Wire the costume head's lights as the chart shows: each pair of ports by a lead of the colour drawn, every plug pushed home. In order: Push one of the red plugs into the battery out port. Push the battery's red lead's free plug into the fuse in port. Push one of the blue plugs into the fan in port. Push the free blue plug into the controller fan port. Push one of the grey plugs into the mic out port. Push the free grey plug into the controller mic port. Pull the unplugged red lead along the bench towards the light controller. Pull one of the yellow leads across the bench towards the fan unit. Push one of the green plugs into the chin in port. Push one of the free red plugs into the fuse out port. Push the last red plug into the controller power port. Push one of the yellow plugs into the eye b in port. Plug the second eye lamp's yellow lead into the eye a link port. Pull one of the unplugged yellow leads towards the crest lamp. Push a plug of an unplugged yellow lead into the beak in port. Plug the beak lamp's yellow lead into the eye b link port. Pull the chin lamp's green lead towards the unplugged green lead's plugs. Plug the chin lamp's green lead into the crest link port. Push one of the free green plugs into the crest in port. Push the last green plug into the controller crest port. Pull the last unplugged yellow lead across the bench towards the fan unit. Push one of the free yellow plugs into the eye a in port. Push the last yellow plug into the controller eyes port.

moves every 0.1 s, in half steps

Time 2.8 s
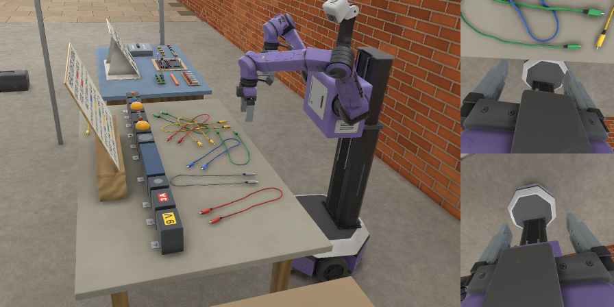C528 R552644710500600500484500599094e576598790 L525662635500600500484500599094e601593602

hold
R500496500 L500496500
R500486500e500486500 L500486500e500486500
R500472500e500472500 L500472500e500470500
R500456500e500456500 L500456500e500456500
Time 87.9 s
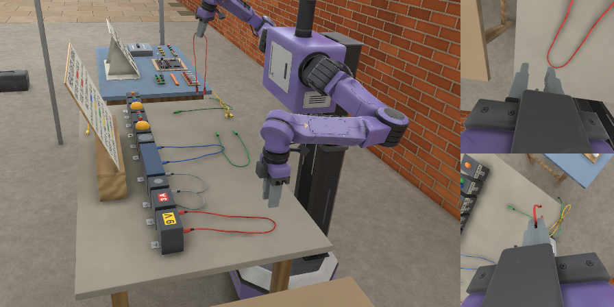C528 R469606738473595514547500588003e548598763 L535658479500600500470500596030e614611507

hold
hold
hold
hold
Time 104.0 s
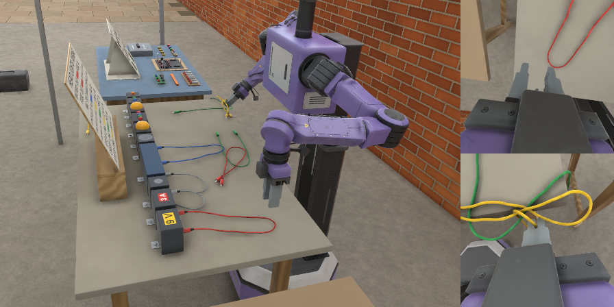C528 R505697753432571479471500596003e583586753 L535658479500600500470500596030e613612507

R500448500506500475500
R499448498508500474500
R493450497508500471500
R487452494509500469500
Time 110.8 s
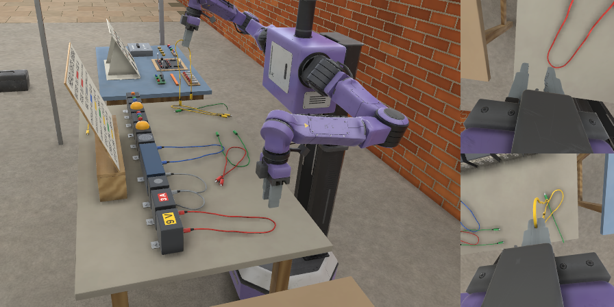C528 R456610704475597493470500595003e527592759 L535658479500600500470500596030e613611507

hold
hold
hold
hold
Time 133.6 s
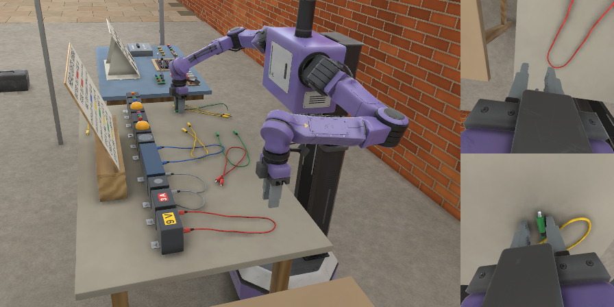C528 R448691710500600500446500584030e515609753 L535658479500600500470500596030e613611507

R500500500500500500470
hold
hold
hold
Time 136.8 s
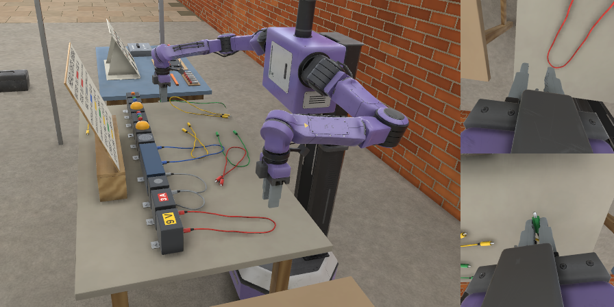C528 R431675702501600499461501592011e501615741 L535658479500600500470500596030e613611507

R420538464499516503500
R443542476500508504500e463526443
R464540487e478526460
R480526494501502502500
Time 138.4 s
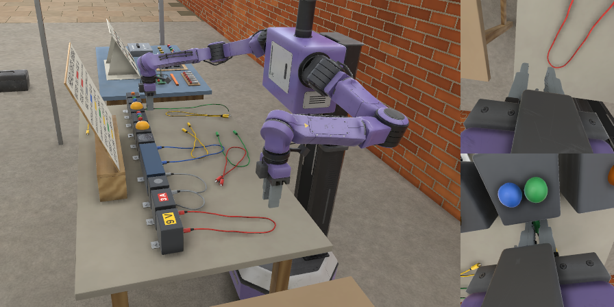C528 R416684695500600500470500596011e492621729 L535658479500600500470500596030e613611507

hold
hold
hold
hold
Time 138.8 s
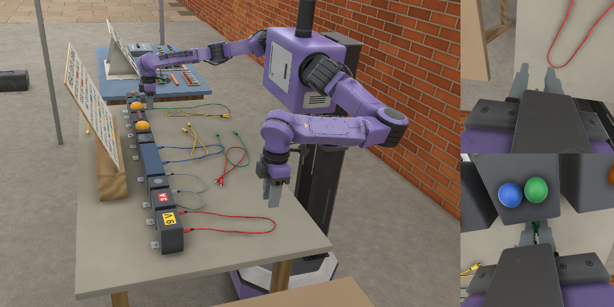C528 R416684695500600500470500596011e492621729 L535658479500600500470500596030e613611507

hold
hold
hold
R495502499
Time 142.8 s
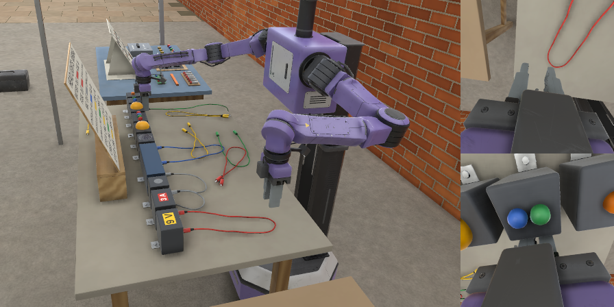C528 R411684694501600500470500595011e488621722 L535658479500600500470500596030e613611507

hold
hold
hold
hold
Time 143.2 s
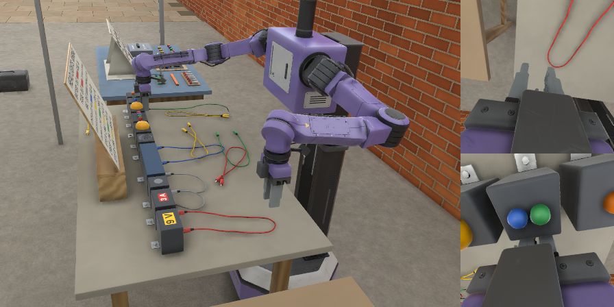C528 R411684694501600500470500595011e488621722 L535658479500600500470500596030e613611507

hold
hold
hold
hold
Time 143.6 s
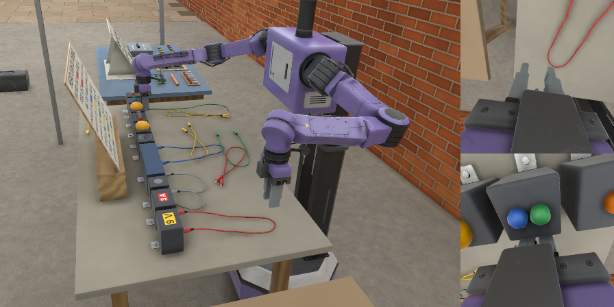C528 R411684694501600500470500595011e488621722 L535658479500600500470500596030e613611507

hold
hold
hold
hold
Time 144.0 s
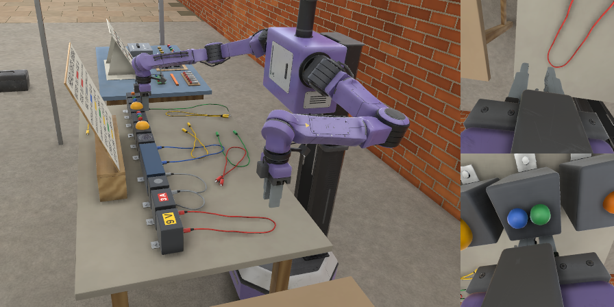C528 R411684694501600500470500595011e488621722 L535658479500600500470500596030e613611507

hold
hold
hold
hold
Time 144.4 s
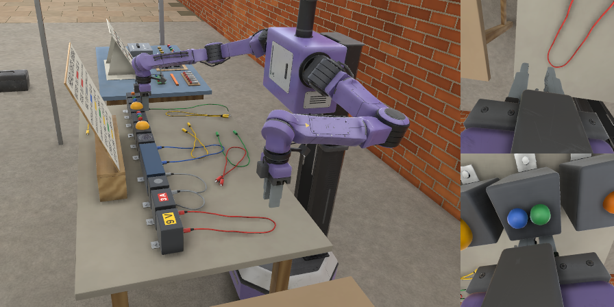C528 R411684694501600500470500595011e488621722 L535658479500600500470500596030e613611507

hold
hold
hold
hold
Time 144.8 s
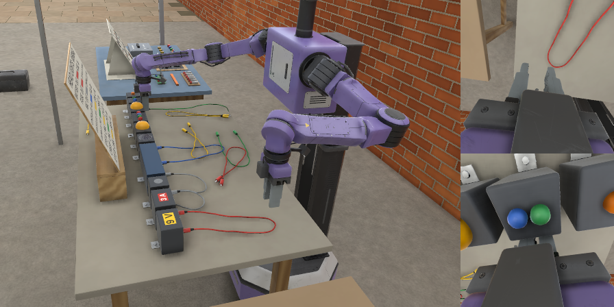C528 R411684694501600500470500595011e488621722 L535658479500600500470500596030e613611507

hold
hold
hold
hold
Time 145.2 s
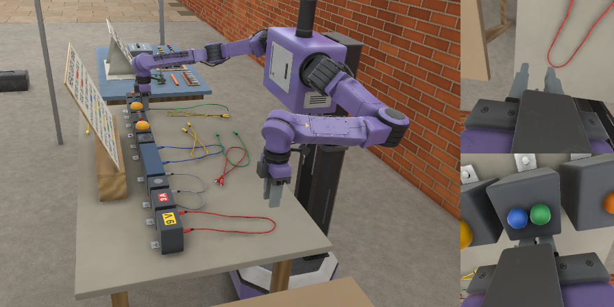C528 R411684694501600500470500595011e488621722 L535658479500600500470500596030e613611507

hold
hold
hold
hold
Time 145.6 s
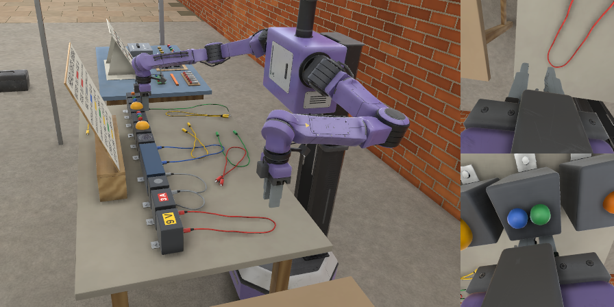C528 R411684694501600500470500595011e488621722 L535658479500600500470500596030e613611507

hold
hold
hold
hold
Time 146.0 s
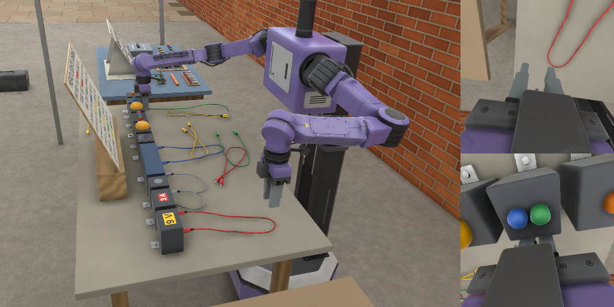C528 R411684694501600500470500595011e488621722 L535658479500600500470500596030e613611507

hold
hold
hold
hold
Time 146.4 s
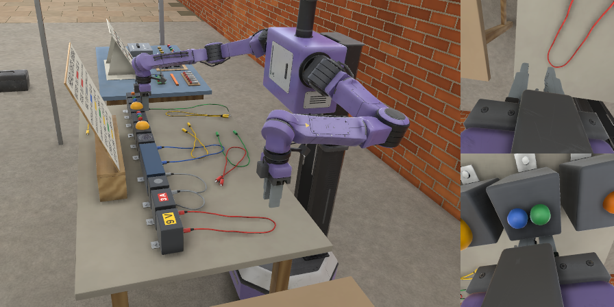C528 R411684694501600500470500595011e488621722 L535658479500600500470500596030e613611507

hold
hold
R486500497 L486506520500488500500
R482500494 L475512543500476500500
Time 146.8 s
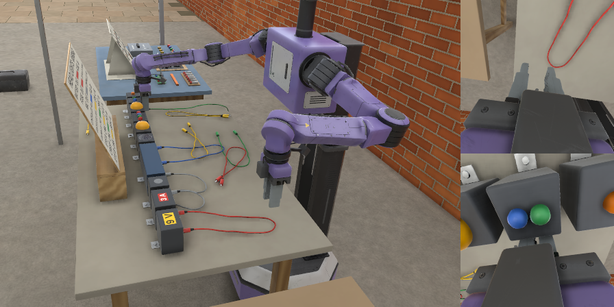C528 R411684694501600500470500595011e488621722 L535658480500600500469500595030e613611507

L460520576500462500500
L446524596500452500500
R489500497 L438528610502446499500
R495500499499500503516 L436530614502442499500
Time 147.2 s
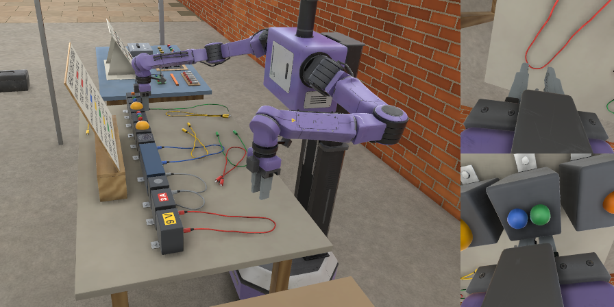C528 R411684694501600500470500595011e488621721 L527662495500600499445501584030e610608505

R496500500 L436532618502442499500
R497502499499500503500 L438530617500442500500
L441530618501442502500
L441528618501442502500
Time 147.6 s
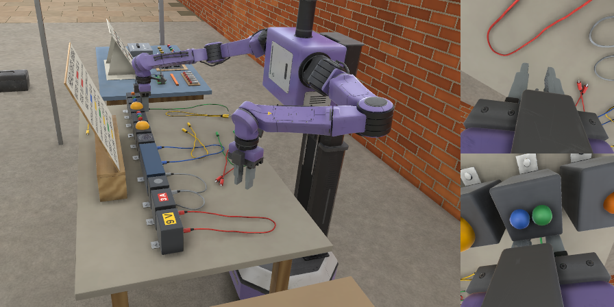C528 R410684693500600500470500596027e488621723 L517667515500600499419501559030e598600500

R498498501 L441528618501442502500
R499492503 L441528615501442502500
R509468504 L444526609501444502500
R526442505e517488536 L451524600501450502500
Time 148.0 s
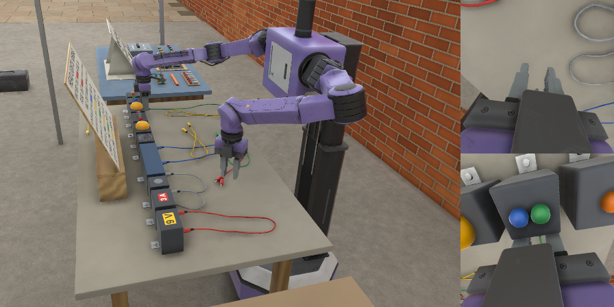C528 R410682693500600500470500596027e489620724 L507672535501600499404501528030e577591499

R566426504 L462518577501462502500
R606426501 L474512553501474502500
R637436498 L484504528501486502500
R655448492499500498503e580456597
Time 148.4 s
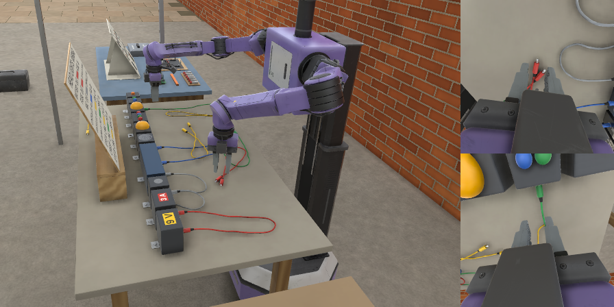C528 R425670694498600500470500595027e497615738 L501675546501600499400501509030e564587502

R661458491e586452588 L499500503
R661460491e585450575
R654464491
R640466492
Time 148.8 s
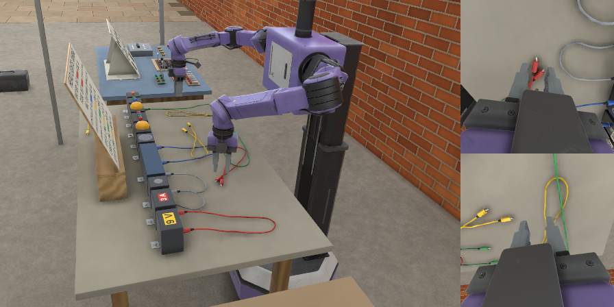C528 R452662692498600500470500596030e512606752 L501675547500600499400500509030e564587502

R611474493
R578482497
R543490497
hold
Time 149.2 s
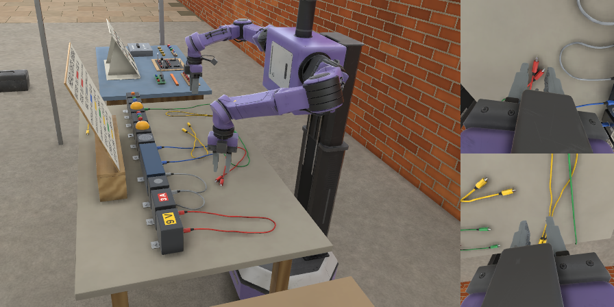C528 R467659691499600500470500596030e521599757 L501675547500600499400500509030e564587502

R506500499
hold
hold
L505520504501502502500
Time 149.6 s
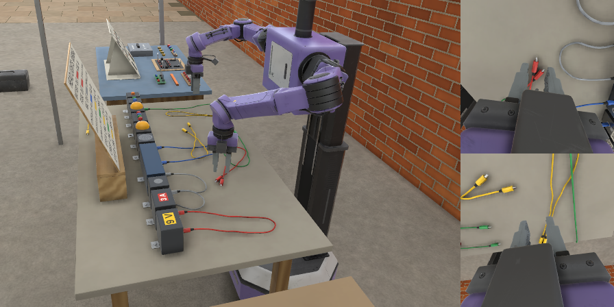C528 R468659691499600499470500596030e521599757 L501675547500600499400500509030e564587502

L509542506501504502500e493520500
L511566510503506501500e485528502
L510574508502506499500e477530505
L506566506
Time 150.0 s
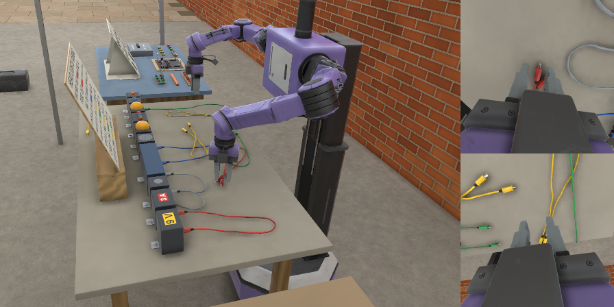C528 R468659691500600499470500596030e521600757 L503684548500600500401500512030e562591502

L502548503
L501530502
L501518502
L503508510
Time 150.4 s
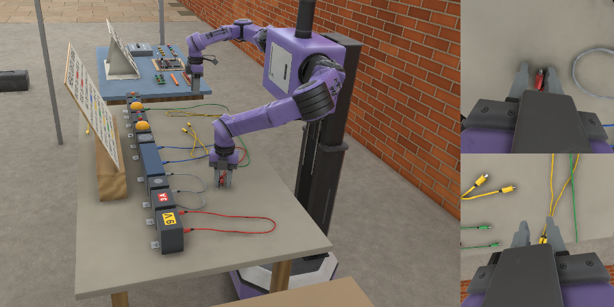C528 R468659691499600499470500596030e521600757 L503691548500600500401500512030e559593503

L504502518
L503500524
L503500524
L501500518
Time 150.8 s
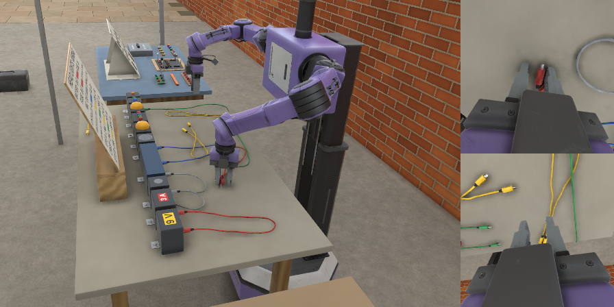C528 R468659691500600499470500596030e521600757 L503692552500600500401500512030e556592504

L502500511
hold
hold
L501498502500500500470
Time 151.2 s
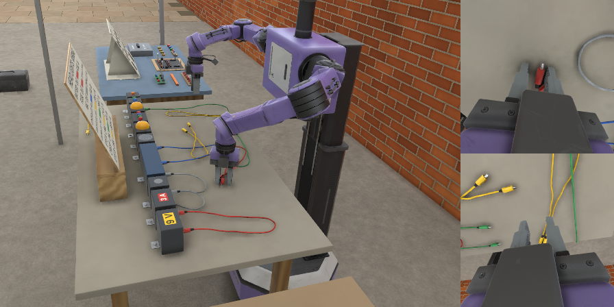C528 R468659691500600499470500596030e521600757 L503692553500600500401500512029e556592504

hold
hold
L500500500
hold
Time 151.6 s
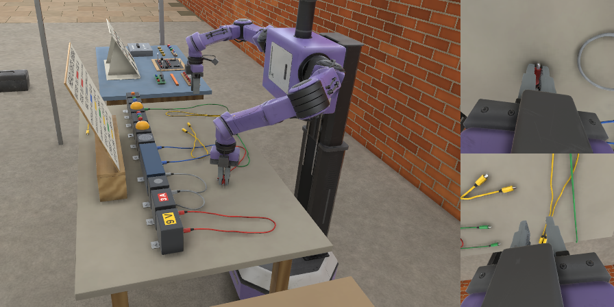C528 R468659691500600499470500596030e521600757 L504691553500600500401500512011e556592504

hold
hold
L500500500500500500510
L500500500500500500506
hold
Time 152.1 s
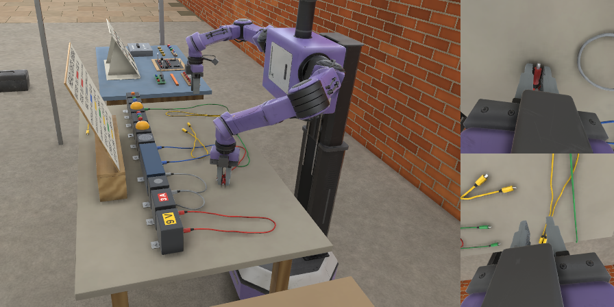C528 R468659691500600499470500596030e521600757 L503691553500600500401500512017e556592504

hold
L500500504
L502500511
L502500515
hold
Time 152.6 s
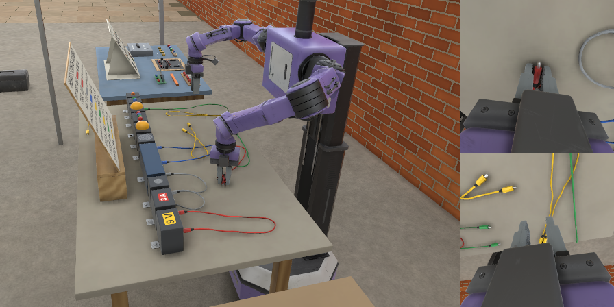C528 R468659691500600499470500596030e521600757 L504692555500600500401500512017e555592505

hold
hold
L500500500500500500483
hold
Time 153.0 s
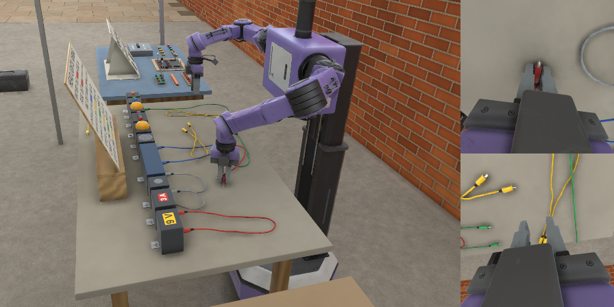C528 R468659691500600499470500596030e521600757 L504692555500600500401500512011e554592505

hold
hold
hold
hold
L500472500e515494493
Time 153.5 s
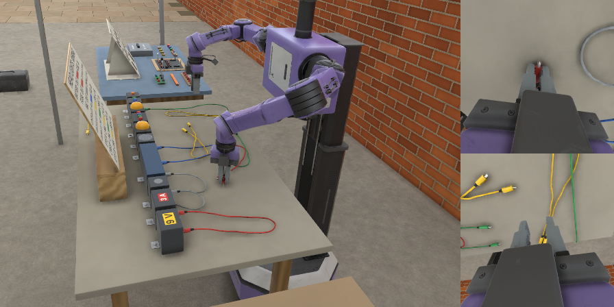C528 R468659691500600499470500596030e521600757 L504692555500600500401500512011e554592505

L500442496501502502500e530482488
L491414482499512503500e543472486
L481410465498526501500e542474488
L464434437497546499500e534488491
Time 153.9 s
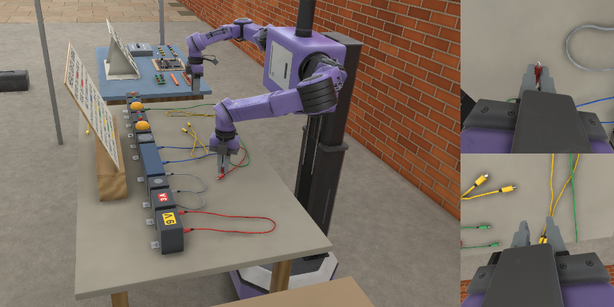C528 R468659691500600499470500595030e521599757 L502679553499600500402499519011e560588503

L451466415497564499500
L443490399496574500500
L440498394497576502500
L439500392497578502500
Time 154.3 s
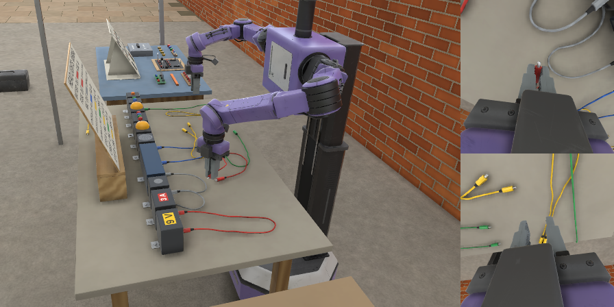C528 R468659691500600499470500596030e521599757 L492675534498600499421499561011e564589502

L440500394497578502500e491516501
L438500395495578503500e485520502
L439506399496574505500
L441522414498560504500
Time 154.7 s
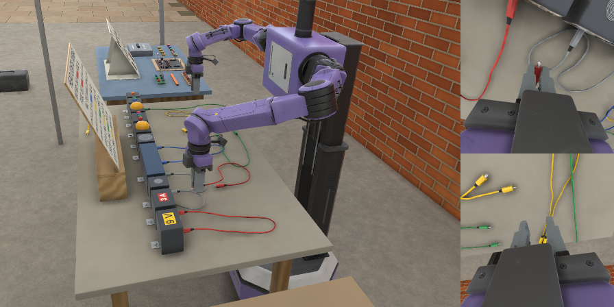C528 R468659691499600499470500596030e521599757 L481676516497600499456500590011e561592502

L443538434498544504500
L453546458498526501500
L465544477
L479530492
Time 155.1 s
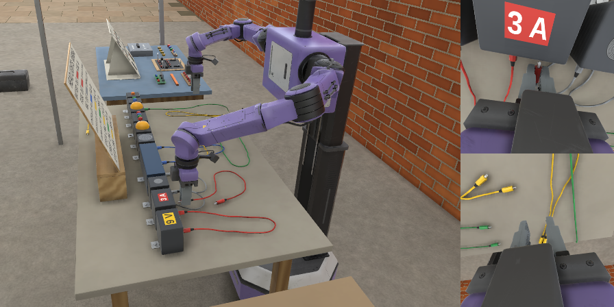C528 R468659691500600499470500596030e521599757 L473683509496600499470500595011e554595505

L492514498498502501500
hold
hold
hold
